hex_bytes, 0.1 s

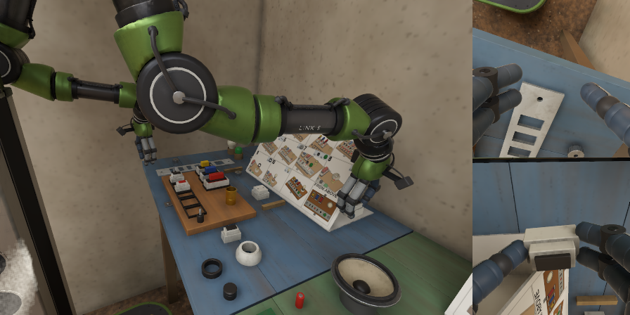R 294 312 499, -7 99 10, -85 0 -52, 38, tips 0 -27 144, 12 28 146, -12 28 146. L -321 334 825, 0 100 0, -66 -1 75, 48, tips 0 33 145, 12 -32 147, -12 -32 146. Base. Camera 1226, 1 36 93, 100 -3 0

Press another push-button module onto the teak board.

7AE8AE7DF7D68036D6D188008008008008008008008008008008008008008008009D9800800800800800800800800800800800800
